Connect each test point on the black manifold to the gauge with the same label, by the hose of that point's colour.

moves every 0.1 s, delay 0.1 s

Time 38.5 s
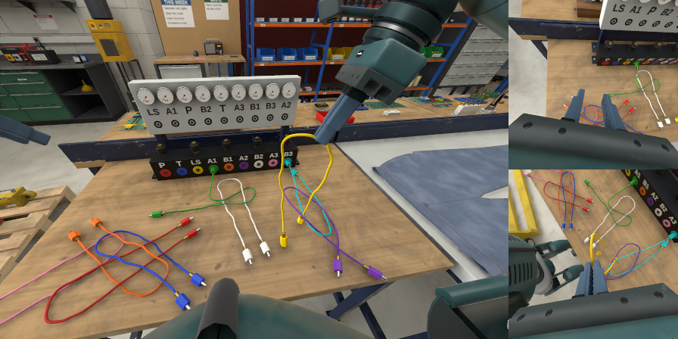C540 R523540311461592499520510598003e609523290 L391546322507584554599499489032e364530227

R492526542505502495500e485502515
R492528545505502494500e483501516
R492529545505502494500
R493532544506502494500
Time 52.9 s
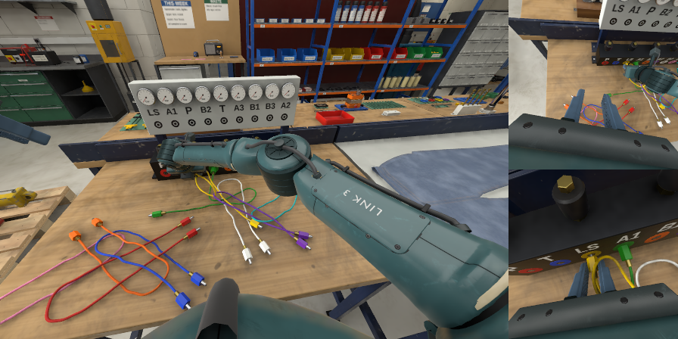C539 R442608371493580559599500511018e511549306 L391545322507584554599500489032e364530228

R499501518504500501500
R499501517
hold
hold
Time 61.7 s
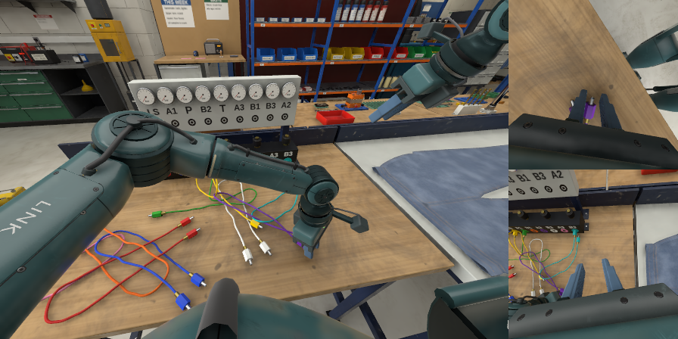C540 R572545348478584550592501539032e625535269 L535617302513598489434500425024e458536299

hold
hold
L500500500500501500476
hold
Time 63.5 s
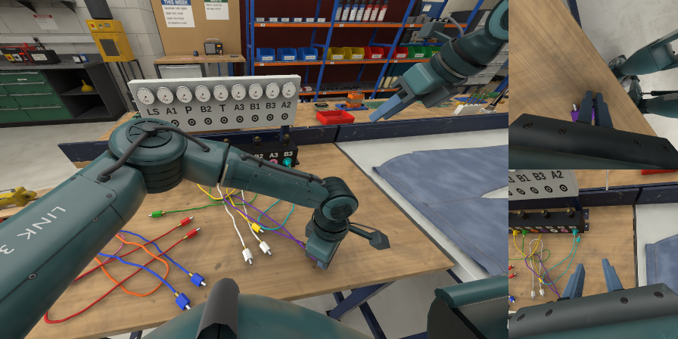C540 R572545348478584550592501539032e625535269 L541617293513599489434500425006e462539298

hold
hold
hold
hold
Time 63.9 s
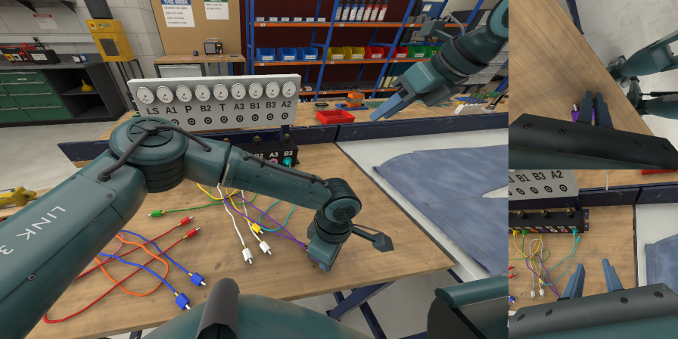C540 R572544348478584550592501539032e625535270 L541616293513598489434500425006e463538298

L500500500500500500520
hold
hold
hold
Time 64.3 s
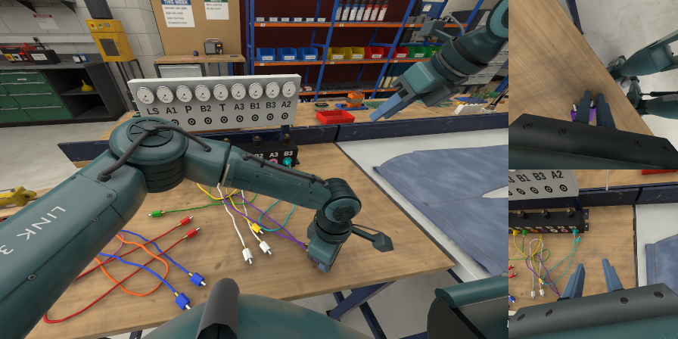C540 R572544348478584550592501539032e625535270 L541616293513598489434500425016e463538298

hold
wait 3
L501495499500499500488
L502490500500498500500
L505488504500492500500
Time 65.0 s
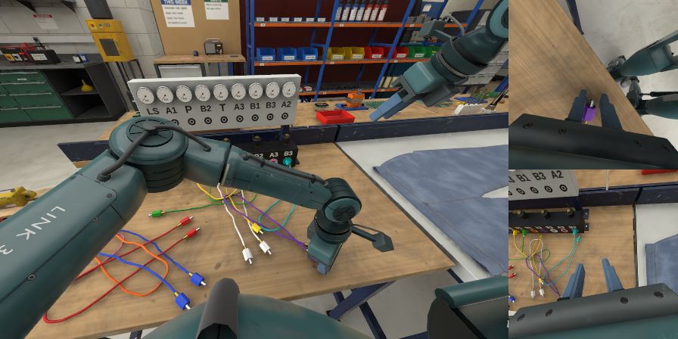C540 R572544348478584550592501539032e625535269 L542615293513598489434500425017e463537298

L508490510499485500500
L510495515499477500500
L509500519500474500500
L506507515500480500500e504508500
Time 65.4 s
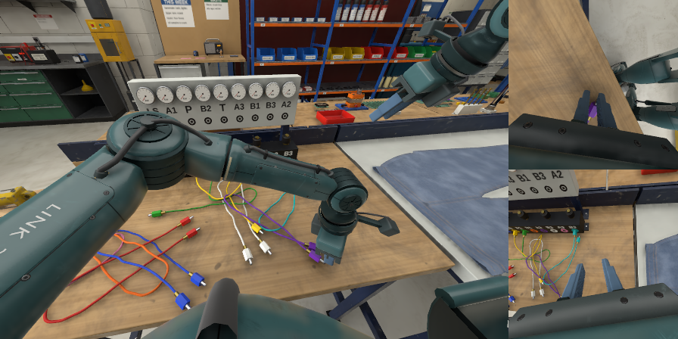C540 R572544348478584550592501539032e625535270 L545612297516598492455500411014e465536297

L502511509500489500500e502511501
L497511504500495500500e498510502
L494508503e495504502
L494504502
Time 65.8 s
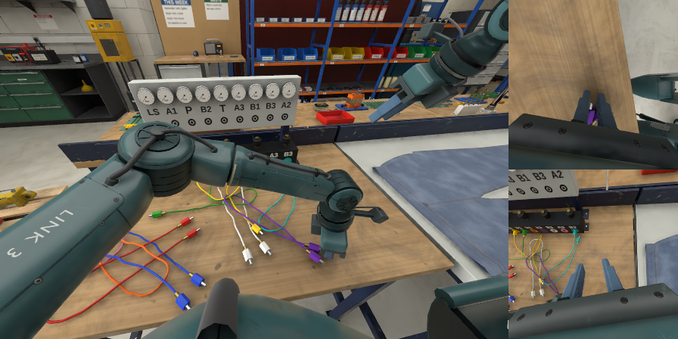C540 R572545348478584550592501539032e625535269 L545616301516599494469499405014e465540297

L495502502500501500486
hold
hold
hold
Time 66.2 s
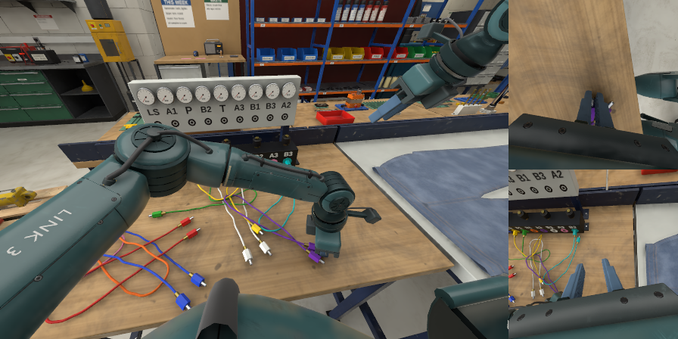C540 R572545348478584550592501539032e625535269 L543617301516598494469500405007e463540298

hold
hold
L499495499
L498490498
L496484496500502500500
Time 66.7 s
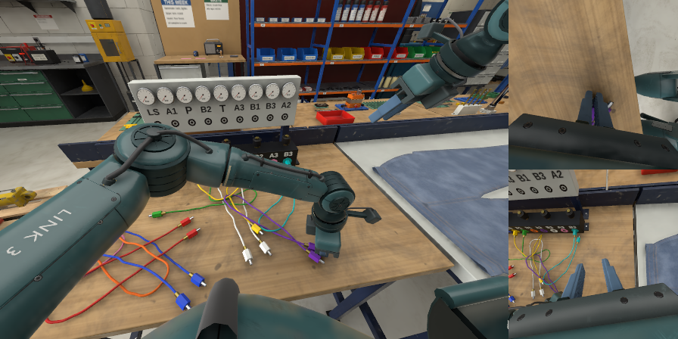C540 R572545348478584550592501539032e625535269 L543616301516598494468500405006e462539298

L494480493500506500500
L488481486500514500500
L483486480500522500500e485489502
L479495475500527500500
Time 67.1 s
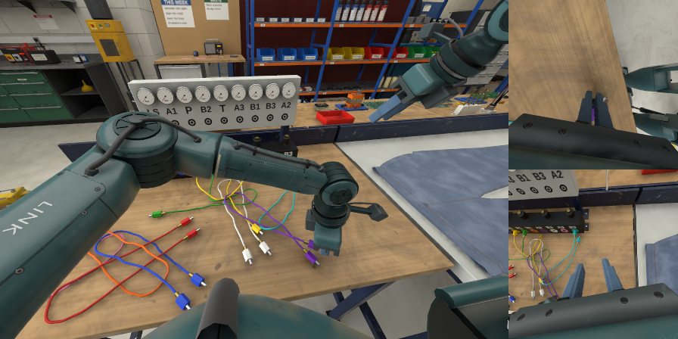C540 R572545348478584550592501539032e625535269 L540609298516598493459500409006e459536299

L477502474500527501500
L479508476500524501500
L483512481500519501500
L491517489499511500500
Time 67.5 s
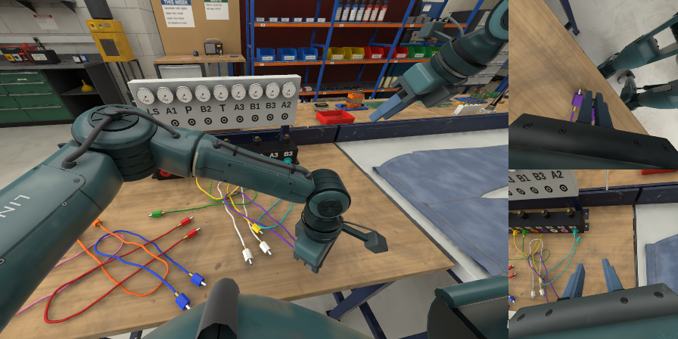C540 R572544348478584550592501539032e625535269 L531610287511599487427500432006e452535300

L497519497499505500500
L500515501
L501508502
L502503501
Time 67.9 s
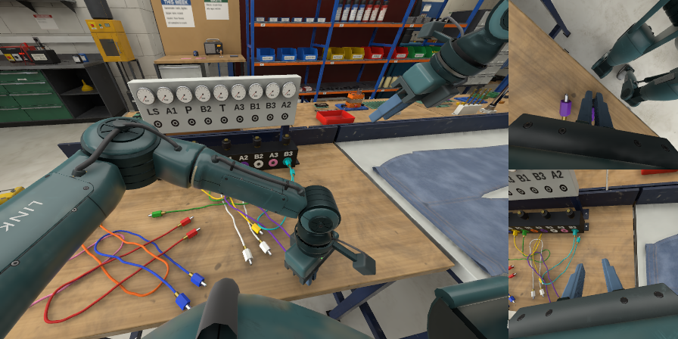C540 R572544348478584550592501539032e625535269 L529616285510598486422499438006e452539300

hold
L500500500
hold
hold
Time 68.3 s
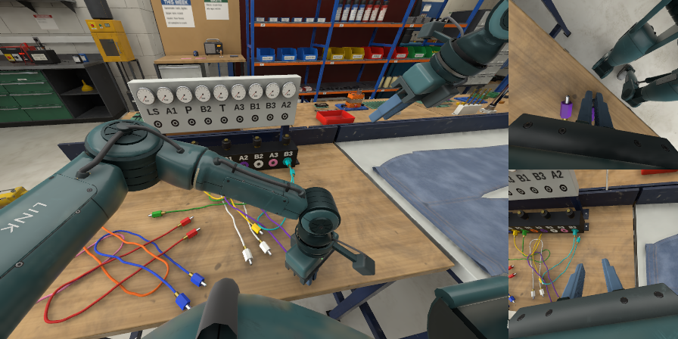C540 R572544348478584550592501539032e625535269 L530617286510598486422499438006e453540300

hold
L500500500501500500520
hold
L500500500500500500500
hold
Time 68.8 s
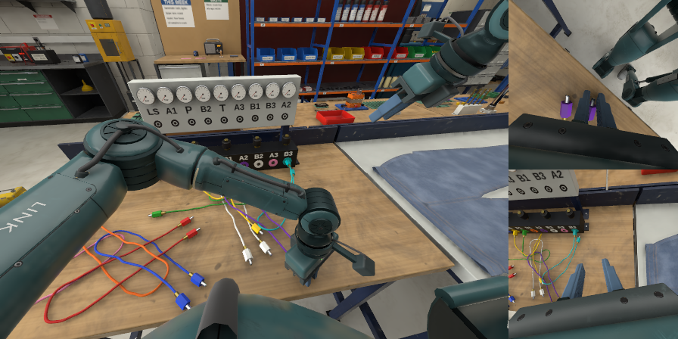C540 R572544348478584550592501539032e625535269 L530617286510599487422500438022e453539300

hold
hold
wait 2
L500494500
L500487500
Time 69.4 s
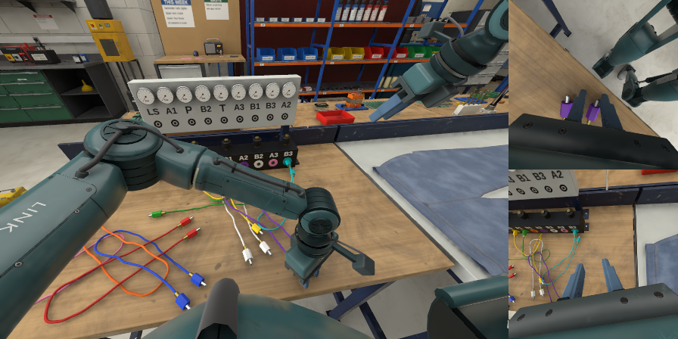C540 R572544348478584550592501539032e625535269 L530617286510599486422499438026e452539300

L501478501499500499500e494488500
L501472503497500497500e491488500
L503473510492499492500
L505480516486498488500
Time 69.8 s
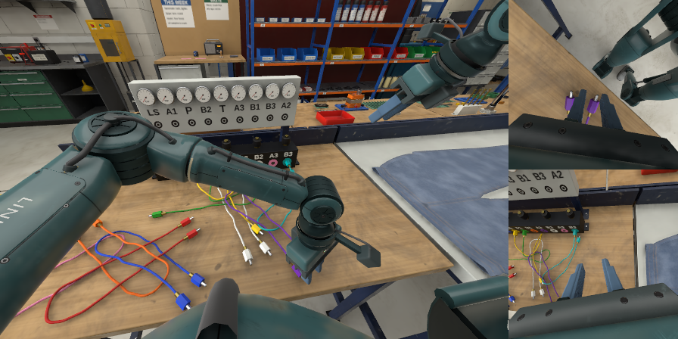C540 R572545348478584550592501539032e625535269 L530609286512598484422500438026e450536300

L507487523480497484500
L507494525479497482500
L505503520483497485500
L503511514489498490500
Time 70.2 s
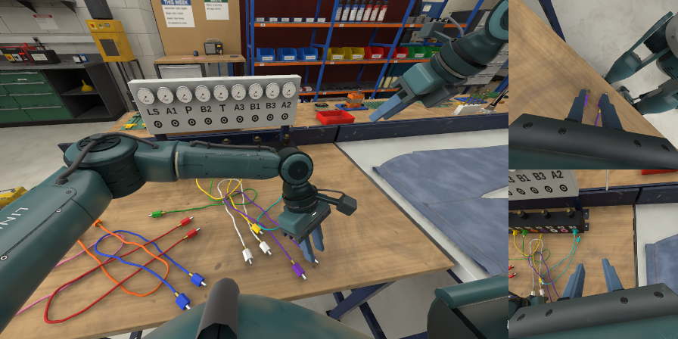C540 R572544348478584550592501539032e625535269 L532602294533586462424500435026e441548302

L502513506495499496500
L501511502
hold
hold
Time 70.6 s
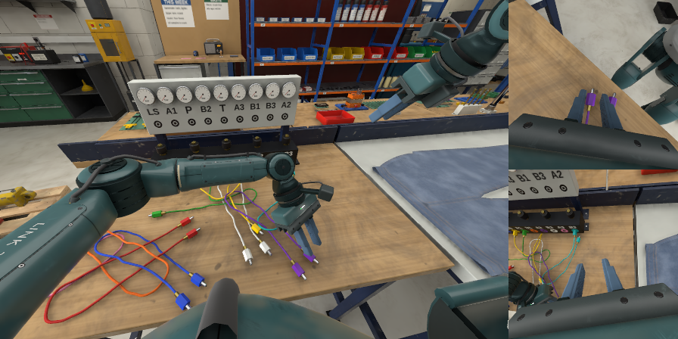C540 R572544348478584550592501539032e625535269 L533607298541579454425500433026e439557301

hold
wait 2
L500505500e501500500
L500511500e500504499
L501517500e503507499
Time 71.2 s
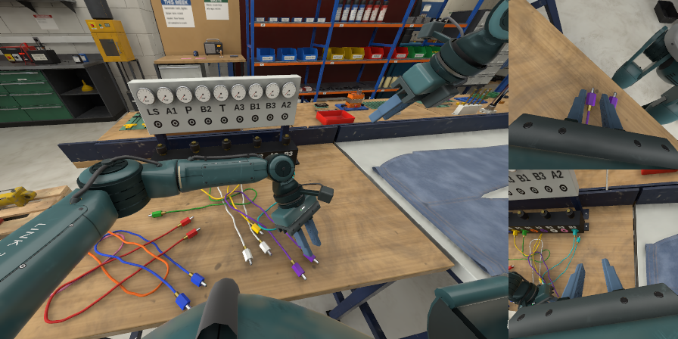C540 R572544348478584550592501539032e625535269 L533608298541579454425500433026e439557301

L501520500500500499500e501511498
L500518500e500510498
L499512500
L500506501
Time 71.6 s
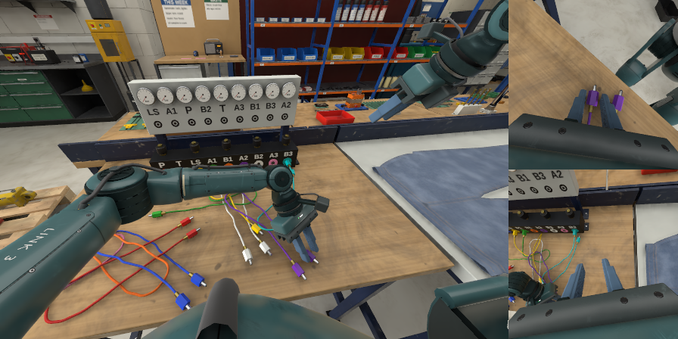C540 R572545348478584550592501539032e625535269 L533616298541579454425500434026e440561300

hold
hold
L500500500500500500474
hold
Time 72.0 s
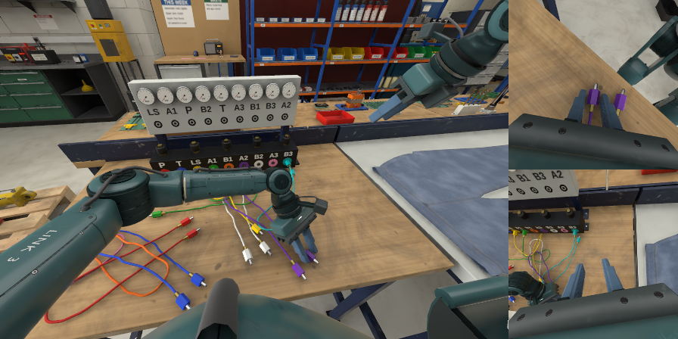C540 R572545348478584550592501539032e625535269 L533617298541579454425500433026e440561300

hold
hold
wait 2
L500495500
L500488500
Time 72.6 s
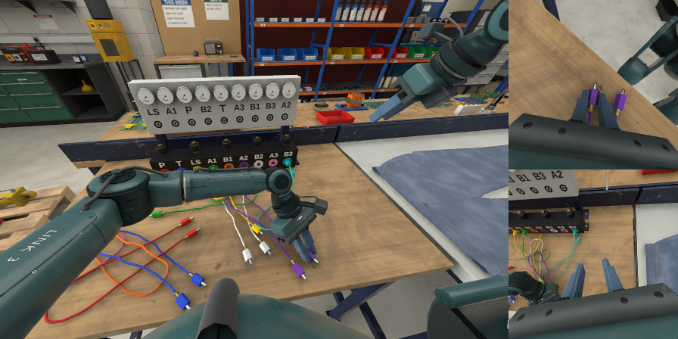C540 R572545348478584550592501539032e625535269 L533617298541579454425501433018e440561300

L500477500
L500470501500498500500
L499469506499493500500e492480503
L498471513499486500500
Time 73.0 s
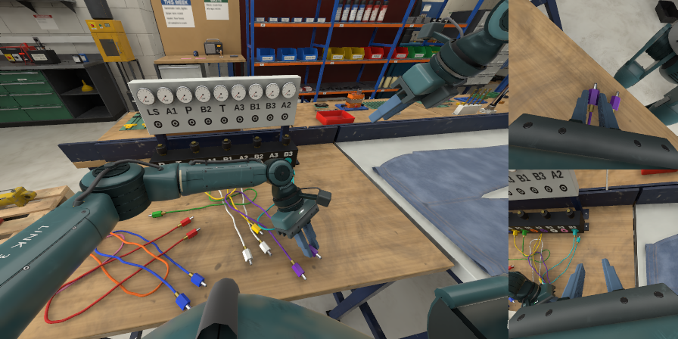C540 R572545348478584550592501539032e625535269 L533609298542579455426501433018e439557301

L495478520500478500500
L494484526500472500500
L492490530500469499500
L491493532499468499500e477482497
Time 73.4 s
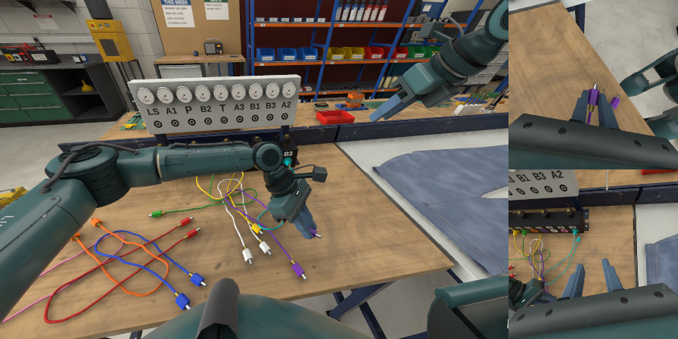C540 R572544348478584550592501539032e625535269 L532599306553579469449500414018e431550301

L489495532499467500500
L487496533500468500500
L486498532500468500500
L484498533499467500500
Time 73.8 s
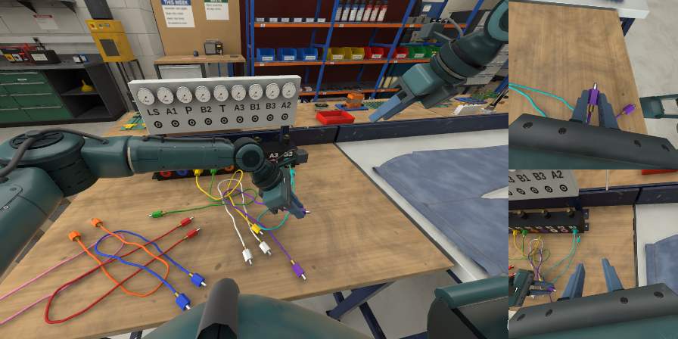C540 R572545348478584550592501539032e625535269 L527597320562579496493500400018e422542300

L483499532499467500500e496469495
L481500532500467500500
L480500531500467500500
L478500531499467500500
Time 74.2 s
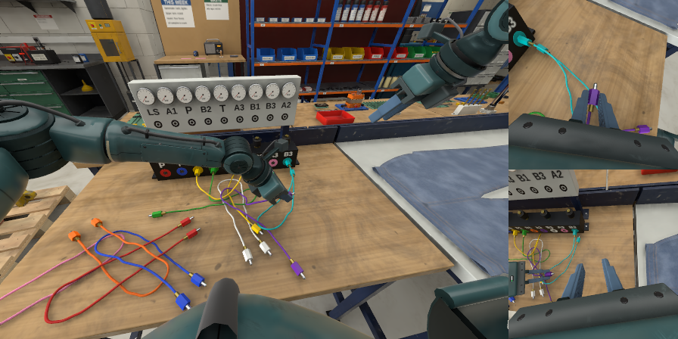C540 R572545348478584550592501539032e625535269 L520596333557578525539501408018e420530298

L476501530499467500500
L475502529499467500500
L475503529500467500500e507497501
L474503528500467500500
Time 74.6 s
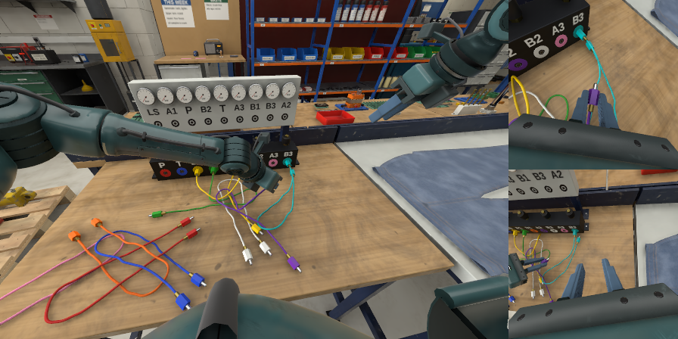C540 R572545348478584550592501539032e625535269 L510597346540579547576500436018e422527297

L473503526500467500500
L472504524499467500500
L473506522500468500500e515504504
L474509522500470500500e516506504
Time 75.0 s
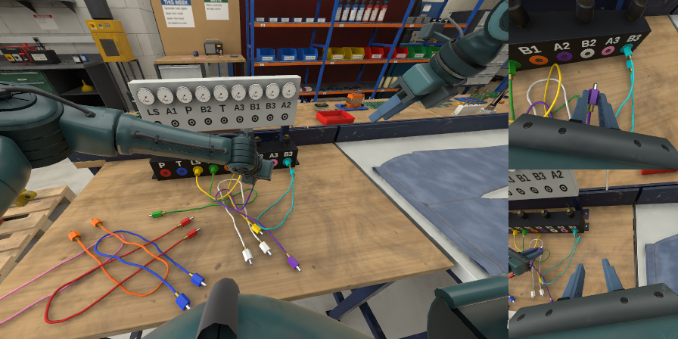C540 R572545348478584550592501539032e625535269 L499598357514579560597500478018e426528298

L478514524500477500500e516512505
L484519526500484500500e514518505
L490521526500492500500e511519504
L495520523500497500500e512518504
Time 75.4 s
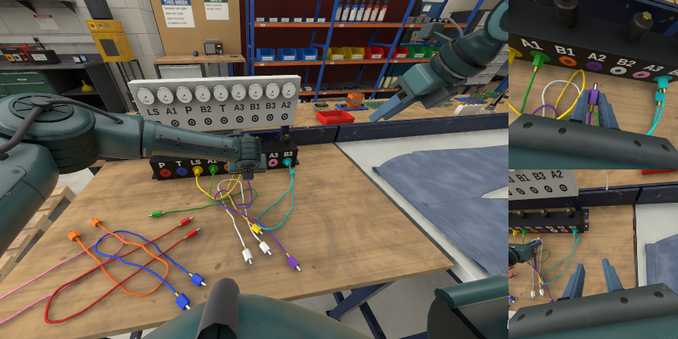C540 R572545348478584550592501539032e625535269 L490603367492579561599500512018e432532300

L497515517
L499509510
hold
L500501501
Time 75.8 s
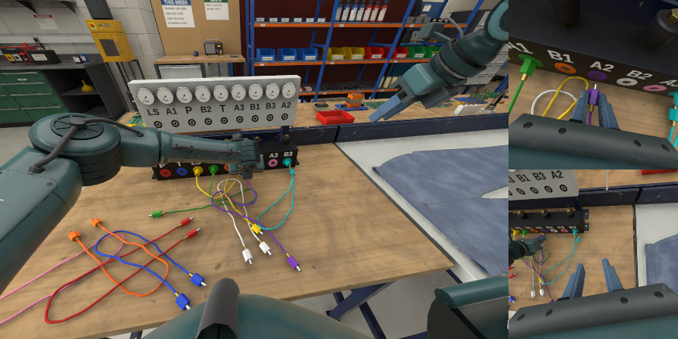C540 R572545348478584550592501539032e625535269 L488610374490579561599500515018e435538301

hold
hold
hold
L499499502
L499499504
